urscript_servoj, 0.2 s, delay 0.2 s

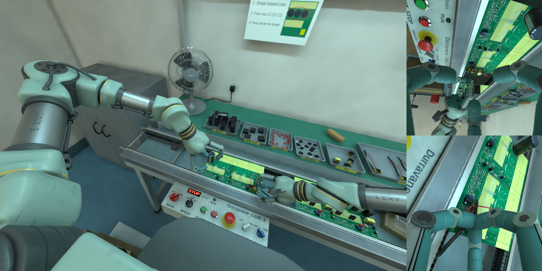R joints 91 37 -132 108 -138 4 -78, 483 -28 117, 22 69 -69, 96 -4 27, 0, tips 0 -6 134, 5 4 132, -7 5 134. L joints 108 50 -123 119 -94 45 95, 454 174 216, 13 -50 -86, 72 64 -27, 49, tips 0 33 134, 28 -16 134, -28 -16 134. Torso joints 371. Base. Head 22 42. Camera 103 75 685, 69 26 -68, 38 -93 3
servoj([1.5934, 0.6446, -2.2989, 1.8843, -2.4091, 0.0783, -1.3532]) # right
rq_move(255) # right
set_thumb([0.000, -0.006, 0.134]) # right
set_index([0.005, 0.004, 0.132]) # right
set_middle([-0.007, 0.005, 0.134]) # right
servoj([1.8847, 0.8703, -2.1482, 2.0812, -1.6345, 0.7886, 1.6506]) # left
rq_move(167) # left
set_thumb([0.000, 0.033, 0.134]) # left
set_index([0.028, -0.016, 0.134]) # left
set_middle([-0.028, -0.016, 0.134]) # left
set_torso([0.371])
set_base([0.000, 0.000, 0.0000])
set_head([0.3850, 0.7342])

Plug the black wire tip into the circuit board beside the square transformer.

servoj([1.6195, 0.6202, -2.3604, 1.8436, -2.3680, -0.0471, -1.3478]) # right
rq_move(231) # right
set_thumb([0.000, 0.011, 0.119]) # right
set_index([-0.012, -0.007, 0.113]) # right
set_middle([0.016, -0.009, 0.111]) # right
servoj([1.8856, 0.8693, -2.1489, 2.0823, -1.6375, 0.7882, 1.6505]) # left
rq_move(166) # left
set_base([0.000, 0.000, -0.0002])
set_head([0.3839, 0.7341])
